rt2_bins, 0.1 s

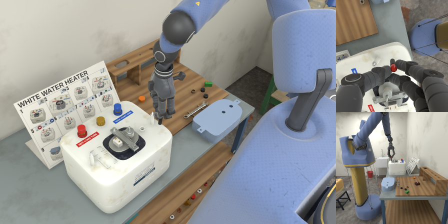R 507 -43 309, 3 0 -100, -96 28 -3, 0, tips 0 -12 176, 15 15 179, -15 4 176. Base. Camera -84 528 1113, 50 -52 -70, -67 -74 7

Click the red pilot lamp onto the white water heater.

0 140 140 128 128 128 128 255 128 128 128 128 128 128 128 128 128 128 128 128
